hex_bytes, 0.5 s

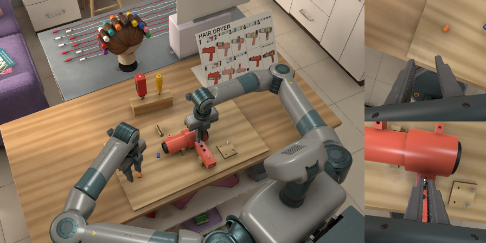R 79 1389 934, 0 100 0, 89 0 45, 8. L -178 1322 729, 0 100 0, 54 0 84, 38. Base. Camera 1502, 0 80 59, 100 0 0

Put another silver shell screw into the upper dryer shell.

80980387D800800800FFF800800800800800800B40800800800
